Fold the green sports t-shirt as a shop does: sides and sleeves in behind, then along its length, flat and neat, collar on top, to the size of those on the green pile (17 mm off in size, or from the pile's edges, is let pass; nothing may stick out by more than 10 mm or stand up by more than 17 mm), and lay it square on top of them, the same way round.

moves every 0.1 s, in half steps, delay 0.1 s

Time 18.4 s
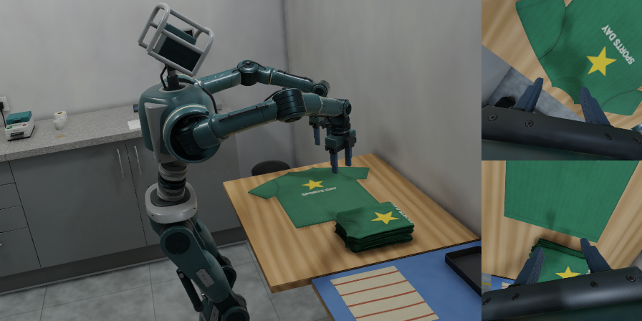C522 R569695676499600500576500565062e525615622 L564703762500600500424500435062e495629785

R536574500500528498496e515562523 L503558516500528500496
R534570498500528500500 L503554516500526500500
R532566498500526500497 L503552514500526500496
R530560500500524498500 L501548514500524500500
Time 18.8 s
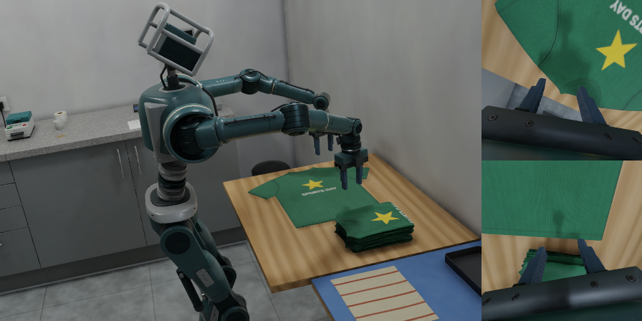C522 R578713676499600500590501544050e529630630 L565717766500600500410500455050e495640784

R526556501500522498497 L501542514500522500500e501522490
R524548501500518498500 L501536512500518498500
R522542501500516500500 L501532510500516498496
R518534501500514500500 L500528508500514500500
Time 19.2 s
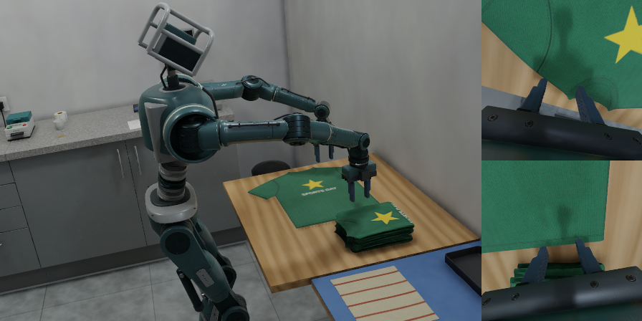C522 R584725676500600500595500530047e529640637 L565726769500600500405500470046e496645782

R512528499500510498500 L502522506500512500500
R508520500500508498500 L500516504500508500500
R506512500500504500497 L500508502
L500504502
